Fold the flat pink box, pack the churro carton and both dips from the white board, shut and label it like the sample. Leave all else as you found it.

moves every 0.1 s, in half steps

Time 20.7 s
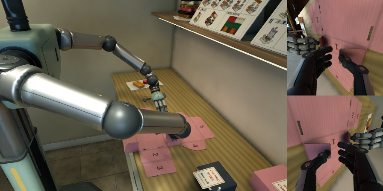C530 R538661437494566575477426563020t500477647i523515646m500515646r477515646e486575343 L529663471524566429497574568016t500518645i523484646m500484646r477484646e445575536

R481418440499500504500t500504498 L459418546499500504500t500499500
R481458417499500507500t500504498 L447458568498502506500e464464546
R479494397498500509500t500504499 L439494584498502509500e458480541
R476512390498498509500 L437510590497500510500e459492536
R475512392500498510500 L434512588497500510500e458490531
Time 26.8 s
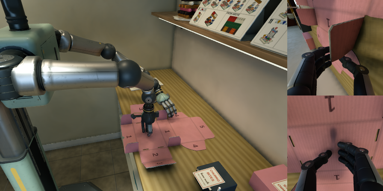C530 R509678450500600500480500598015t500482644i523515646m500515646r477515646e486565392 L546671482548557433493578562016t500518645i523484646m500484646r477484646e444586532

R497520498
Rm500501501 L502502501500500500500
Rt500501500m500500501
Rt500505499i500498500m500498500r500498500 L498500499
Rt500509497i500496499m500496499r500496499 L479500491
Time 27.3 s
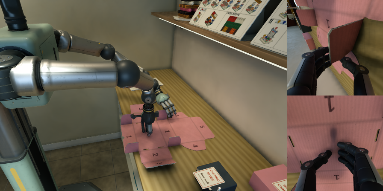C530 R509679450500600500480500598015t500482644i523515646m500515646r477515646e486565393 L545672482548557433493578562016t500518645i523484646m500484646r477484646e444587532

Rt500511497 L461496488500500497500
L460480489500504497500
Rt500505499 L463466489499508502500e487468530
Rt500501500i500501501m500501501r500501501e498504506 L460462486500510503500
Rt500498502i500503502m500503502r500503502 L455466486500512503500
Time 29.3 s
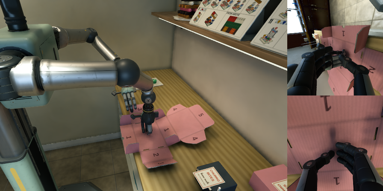C530 R508679451500600501480499598003t500490642i523511644m500511644r477511644e486564393 L481653468524555420498582557016t500518645i523484646m500484646r477484646e412568561

L390508475494502518500e451498517
L400528478493502515500e464510510
L420550483496502512500
L455580490497500508500
L484596495
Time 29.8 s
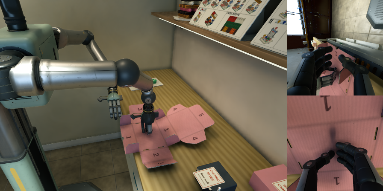C530 R508679451500600501480499598003t500490642i523511644m500511644r477511644e486564393 L461666464517554418489584553016t500518645i523484646m500484646r477484646e405573563

L497568498
hold
L501500498
hold
L504500498
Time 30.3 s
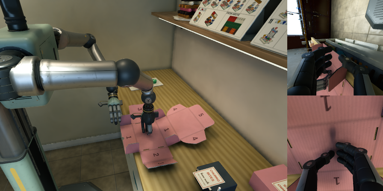C530 R508679451500600501480499598004t500490642i523511644m500511644r477511644e486564393 L461672464517554418489584553016t500518645i523484646m500484646r477484646e407577561

L518500496502496501500
L534496496502494501500
L536480500
L530466503500498500500
L533460506
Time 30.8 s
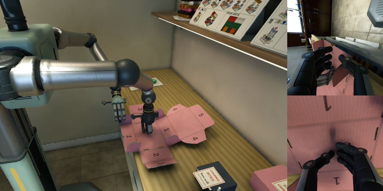C530 R509679451500600501480499598004t500490642i523511644m500511644r477511644e486564393 L468668465519554418487584553016t500518645i523484646m500484646r477484646e409576560

L539462508e513480500
L547466508e520478498
L551472509t500499499
L553480511
L554488512t500501500
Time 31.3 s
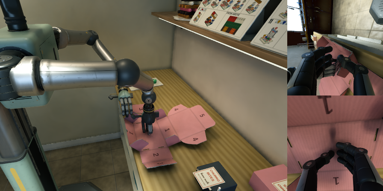C530 R509679451501600501480499598005t500489642i523511644m500511644r477512644e486564393 L479660467519554418487584553013t500515644i523484646m500484646r477484646e413572560

L556496513t500502501
L553504513t500504501
L553512513t500506502
L547518511t500507503
L526516505t500509503
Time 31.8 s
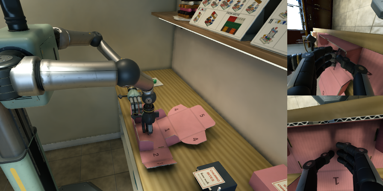C530 R509679451500600501480499598005t500489642i523511644m500511644r477512644e486564393 L493661470520554418487584553010t500512643i523484646m500484646r477484646e420573556

L507510501t500510504
Lt500511504
Lt500512504
R495508491t500494503i500504502m500504502r500504502 Lt500513504
R502470484t500492503i500506502m500505502r500505502 Lt500514504
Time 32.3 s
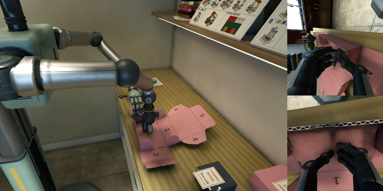C530 R509679450500600500480500598009t500487643i523513645m500513645r477514645e486564393 L493661470519554418487584553011t500513643i523484646m500484646r477484646e421573556

R511426473t500491503i500507502m500507502r500507502 L500510500t500515504
R523398470t500492501i500507501m500507501r500506501 Lt500516504
R531400463502498501500r500505500 Lt500517504
R550420453503496502500r500503500 Lt500518504
R570444440505494504500
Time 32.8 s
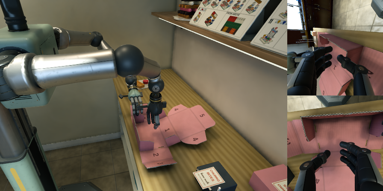C530 R518655440500600502478498597025t500478645i523521647m500521647r477521646e489549381 L493660470520554418488584553013t500515644i523484646m500484646r477484646e421573556

R580466433508494503500e504478455 Lt500518504
R584478431508494503500e503488467 Lt500518504
R575502439508494503500 Lt500519505
R558524454506494502500 Lt500519505
R532524472
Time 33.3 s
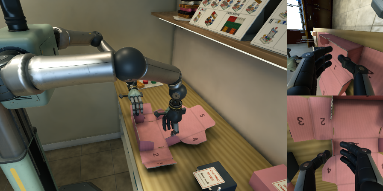C530 R538655425496600508473491596026t500478645i523521647m500521647r477521646e491549372 L493660470520554418488584553014t500516644i523484646m500484646r477484646e421573556

Lt500519504
R500500500501500498500
Lt500520504
R500506497t500502500i500498500m500498500r500499500
R500538497500504500500t500505500i500495500m500495500r500495500
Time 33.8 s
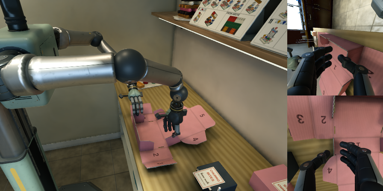C530 R538656425497600509473490596024t500478645i523520647m500520647r477520646e491550372 L493660470520554418488584553014t500516645i523484646m500484646r477484646e421573556

R501568496498506499500i500495500m500495500 Lt500521504
R500554497t500505500i500495500m500495500r500495500
R500520500t500505500i500495500m500495500r500495500
R498504499501500498500t500505500i500495500m500495500r500495500
Rt500505500i500495500m500494500r500495500 Lt500522504
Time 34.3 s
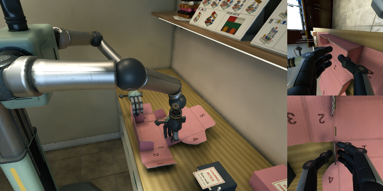C530 R538666425498600509475491596010t500485645i523513647m500513647r477513647e491557374 L493660470520554418488584553014t500516645i523484646m500484646r477484646e421573556

R500502497t500505500i500495500m500494500r500495500
R501504498t500505500i500495500m500494500r500495500
R500504500t500505500i500495500m500494500r500495500
R497504500500500497500t500505500i500495500r500495500
R485504496499500484500t500504498i500498499m500497498r500499499 Lt500522503
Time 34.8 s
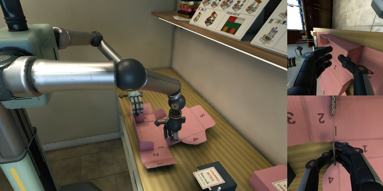C530 R538666425501600509475492596000t500490646i523507647m500507648r477507647e491557373 L493660470520554418488584553015t500517645i523484646m500484646r477484646e421573556

R471506495501500473500t500509495i500497498m500496497r500497498
R462506496502502468500t500513493i500495497m500494497r500495497 Lt500523503
R461508495501504466500t500512494e499506449 Lt500523504
R462512496501504466500i500493497m500493497e499518459 Lt500522504
R464514495500504467500e501522470
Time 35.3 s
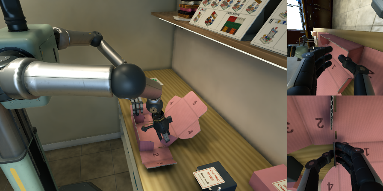C530 R530667424532594510475499597000t500491644i523508647m500507646r477507646e491556359 L493660470520554418488584553016t500518645i523484646m500484646r477484646e421573556

R467516494502504468500e499520484
R468520495505506468500e498526493 Lt500521504
R471522495507504468500e498538483
R475524493507500468500e493552477
R479522494507500468500e495548481
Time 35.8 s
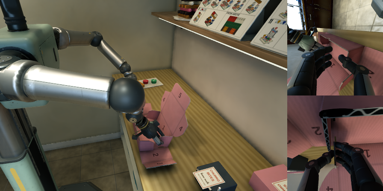C530 R524671423560579513478500598000t500491644i523508647m500507646r477507646e490564354 L493660470520554418488584553016t500518645i523484646m500484646r477484646e421573556

R484520495507500468500e493544489 Lt500520504
R485520496506500467500e497538498
R486520495506500469500e499524514 L498514503
R491528495505500481500 L496486502
R495532496 L498460509502498501500t500519503
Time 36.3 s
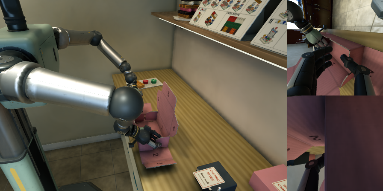C530 R522673423577562517478500598000t500491644i523508647m500507646r477507646e489571355 L493657470520555419487583553026t500528648i523484646m500484646r477484646e421572556

R496532495 L503464545510500503500t500512501e490460513
R498530493498500496500 L505486585523502506500t500493499
L507498605529502508500t500485497
L508502607529502508500t500485497
L506502609529502508500t500489497
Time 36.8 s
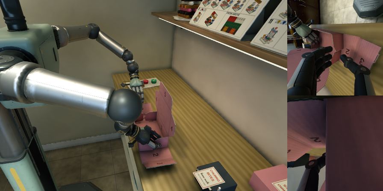C530 R522674423574565516478500598000t500492644i523508647m500507646r477507646e489572353 L494654492517570431484571569021t500523646i523484646m500484646r477484646e417561559

L506502606531502509500e512460497
L507502605532502507500
L507508599531504506500t500499500e516480492
L506538583525502507500e526506490
L506568558518502506500
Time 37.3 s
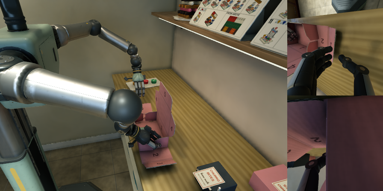C530 R522674423574565516479500598000t500492644i523508647m500507646r477507646e489572353 L495658521511587452481550585016t500518645i523484646m500484646r477484646e421555558

L503594525512500504500
L503596500
L501564493
L501522496501500498500
hold
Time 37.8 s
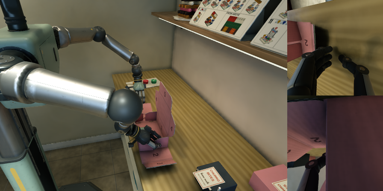C530 R522674423574565516479500598000t500492644i523508647m500507646r477507646e489572353 L496677524509589456481545587016t500518645i523484646m500484646r477484646e427565554

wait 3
L502500497
hold
L502498497
hold
hold
L501500498
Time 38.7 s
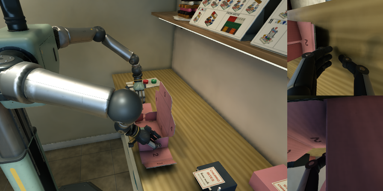C530 R522674423574565516479500598000t500492644i523508647m500507646r477507646e489572353 L496677524509589456481545587016t500518645i523484646m500484646r477484646e427565554

L504502485t500504500i500496500m500496500r500496500
L510502462497500500500t500507500i500492500m500492500r500492500
L515502445491500498500t500510500i500490500m500490500r500490500
L517500442481500495500
L517500442474500495500r500493500
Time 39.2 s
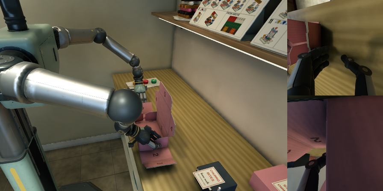C530 R522674423574565516479500598000t500492644i523508647m500507646r477507646e489572353 L498677514511586449482552584032t500525645i523476646m500475646r477476646e428567552

L517500445472500493500i500497500r500497500
L519502444471500492500r500499500
L519502444469500494500t500503501i500498501
L516502447471500495500t500504501r500500501
L515502448477500494500i500496501m500498501
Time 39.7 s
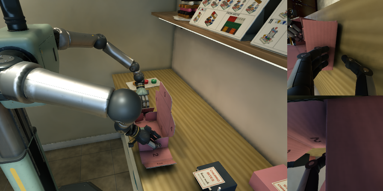C530 R522674423574565516479500598000t500492644i523508647m500507646r477507646e489572353 L503676500515568428485573567033t500526644i523476646m500475646r477475646e429577550

L509502459485500496500t500505501
L503500480i500496501
L501494486i500497501r500498500
L501486486e503488502
L505470481r500499500
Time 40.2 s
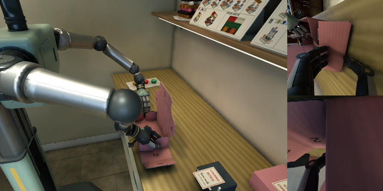C530 R522674423574565516479500598000t500492644i523508647m500507646r477507646e489572353 L504675496516564424486577562040t500531645i523472647m500473647r477473647e428578550

L509454472502502501500t500496500i500502500m500502500r500503500
L512448461504502501500t500491498i500504499m500503499r500504499
L515450448504500501500
L515462438
L516478434502502501500
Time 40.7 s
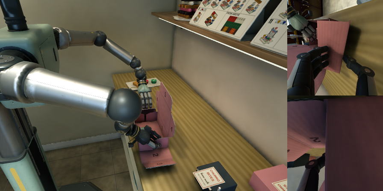C530 R522674423574565516479500598000t500492644i523508647m500507646r477506646e489572353 L507663487516566427486575565035t500529644i523475646m500476646r477476646e429571551

L515490441513502503500t500495500i500502500m500501500r500501500
L513502447535500507500r500502500
L510510462550500511500m500502500e565454452
L505512474554500512500t500497500i500502500m500502500r500503500
L505516481554500512500t500499500
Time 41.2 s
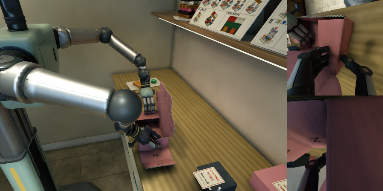C530 R522674423574565516479500598000t500492644i523508647m500507646r477507646e489572353 L509663476510587451482550585029t500524644i523477646m500477646r477477646e443563541

L504520485556500513500
L504520485556500513500t500501500r500501500
L504520485556500513500i500499500
L501518488545500510500t500501501r500500501
L502510494523500506500m500499501
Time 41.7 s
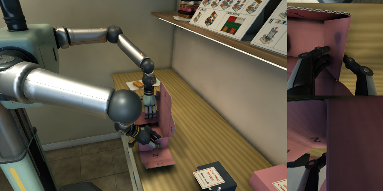C530 R522674423574565516479500598000t500492644i523508647m500507646r477507646e489572353 L510668473500600497479503598031t500527644i523477646m500478646r477478646e460558516

L500504500
hold
L499504502500500500500t500499500
hold
hold
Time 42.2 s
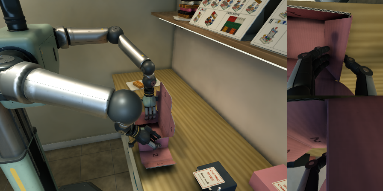C530 R522674423574565516479500598000t500492644i523508647m500507646r477507646e489572353 L510668473500600500479500598032t500527645i523477646m500477647r477477647e461558514

Re504504541 L499498504505502474500t500496499i500501500m500501500e488486529
L498494506512502446500t500489497i500504499m500505499r500504499
L497490508513500434500r500505498
L498490506514500433500t500490497i500506499m500505499r500505498
L501490506513502431500t500492498i500508499m500504499r500505499
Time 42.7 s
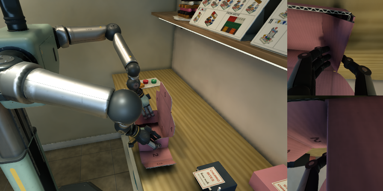C530 R522674423574565516479500598000t500492644i523508647m500507646r477507646e489572353 L510667475543590509480500598022t500521644i523477646m500482646r477482645e456556524

L501492506514504433500t500493498i500509498m500504499e480552532
L501492506513502434500t500493498i500508498m500504499r500504500e489546514
L499494507514500437500t500492497i500508498m500504499r500504499e520512465
L501494508509500459500t500492497i500508498m500504499r500504499
L504496505505500484500t500492498i500509498m500504499r500504499
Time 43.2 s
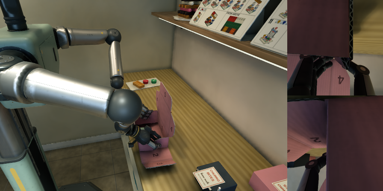C530 R522674423574565516479500598000t500492644i523508647m500507646r477507646e489572353 L510664477583554515482501598009t500514642i523481646m500487644r477488644e457562523

L505500504i500511497r500504499e500502497
Lt500494499i500512497m500503500e496506502
Lt500492497i500513496m500504499r500503499
Lt500492497i500515495m500504499r500503499
Lt500491497i500517495m500505499r500504500
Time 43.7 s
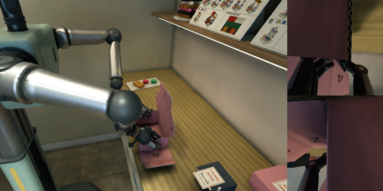C530 R522674422574565516479500598000t500492644i523508647m500507646r477507646e489572353 L510664477584553515482501598004t500512642i523481646m500490644r477492643e457562523

Lt500490496m500505498
Lt500489495i500518494m500506498r500503499
Lt500488495i500519494m500507498r500503499
Lt500487495r500503499
Lt500486494i500520493m500507497
L506504502t500485493m500508496r500503499
Lt500484492i500521492m500509496
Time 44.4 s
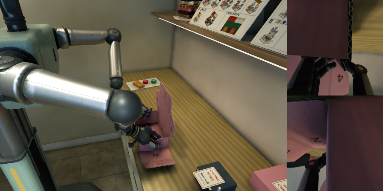C530 R522674422574565516479500598000t500492644i523508647m500507646r477507646e489572353 L510664477584553515482501598002t500511642i523483647m500492644r477498642e457562522

hold
Lt500483491i500522491m500510496r500502499
hold
Lt500481491i500523491m500511496
hold
L506504502504500501500
L506508502509500502500
L506516502513500503500
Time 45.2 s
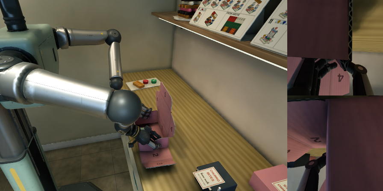C530 R522674422574565516479500598000t500492644i523508647m500507646r477507646e489572353 L510664477584552517481499598002t500511643i523483647m500492645r477500641e456563523

L506522502515500504500m500512495r500501500
L505528504516500505500t500479488i500519494m500510496
L505534504516500505500
L506540505517502508500
L506544505515502509500
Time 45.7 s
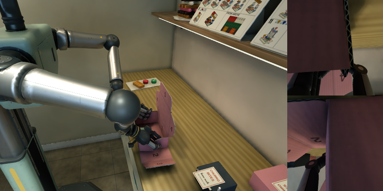C530 R522674422574565516479500598000t500492644i523508647m500507646r477507646e489573353 L510664477583551523481488597003t500512643i523483647m500491645r477501641e454571525

L505550506515500509500
L505548506512500507500
hold
L504534505
hold
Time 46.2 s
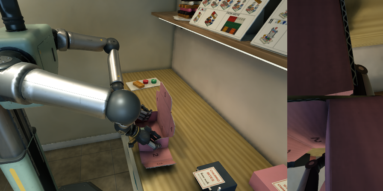C530 R522674422574565516479500598000t500492644i523508647m500507646r477507646e489573353 L510667477583550526480482596003t500512642i523487646m500491645r477502640e453576524

hold
hold
L504536505t500480490i500513495m500510496r500499501
L504538505t500484493i500510496m500508497r500497502
L504540505t500487494i500509497m500506498r500495503
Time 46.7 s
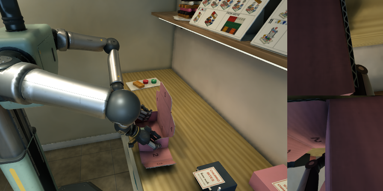C530 R522674422574565516479500598000t500492644i523508647m500507646r477507646e489573353 L510667477583549526480482596004t500513643i523488645m500491644r477502640e454576523

L504542505t500488496i500507498m500505499r500494504
L502542507t500489496m500504499r500493504
Lt500490496i500506498m500503499
Lt500490496i500505499r500492505
hold
